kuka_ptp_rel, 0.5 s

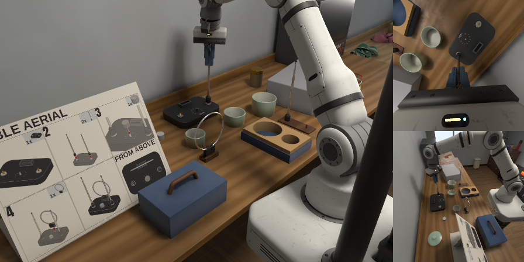R joints 7 37 72 0 70 -145, 692 -74 201, 1 0 -100, 67 74 1, 7. Torso joints 536. Camera -292 651 652, 71 -48 -52, -56 -83 0

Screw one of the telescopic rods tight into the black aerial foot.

PTP_REL {A1 0.01, A2 0.29, A3 0.27, A4 0.00, A5 -0.54, A6 -0.01}
GRIP(0.0)
